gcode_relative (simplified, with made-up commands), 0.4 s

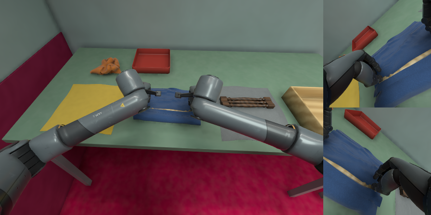R 579 -135 40, 0 0 -100, 99 -11 0, 12, tips 17 32 123, 25 60 124, 6 61 124, -14 61 121. L 600 72 39, 0 -1 -100, -100 10 0, 9, tips 17 -34 123, 25 -60 125, 6 -60 124, -14 -60 121. Base. Head 0 49. Camera 128 0 537, 66 0 -75, 0 -100 0

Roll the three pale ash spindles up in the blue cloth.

T1 G91 G1 X10.2 Y-1.4 Z-1.1
T2 G91 G1 X8.2 Y-0.8 Z-0.5 A0.0 B0.0 C0.0 S9.7
